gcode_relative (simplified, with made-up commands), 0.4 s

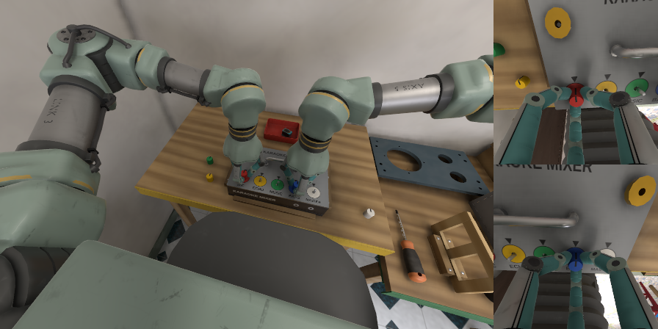R 380 -48 76, -7 -1 -100, -45 -89 4, 15, tips 0 -15 146, 12 8 145, -14 9 145. L 378 103 75, -5 -1 -100, 44 -90 -1, 15, tips 0 16 145, 12 -8 145, -13 -8 146. Base. Camera 99 20 494, 59 16 -79, 25 -97 0

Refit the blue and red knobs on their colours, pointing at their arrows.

T1 G91 G1 X0.0 Y0.0 Z0.0 A0.0 B0.0 C0.0 S22.4
T1 M100 (thumb) 0.0 -14.7 4.8
T1 M100 (index) 14.9 9.3 7.6
T1 M100 (middle) -16.9 10.8 7.0
T2 G91 G1 X-0.3 Y0.1 Z1.3 A0.0 B0.0 C0.0 S22.0
T2 M100 (thumb) 0.0 14.8 4.1
T2 M100 (index) 14.9 -9.3 6.7
T2 M100 (middle) -16.7 -9.9 7.1
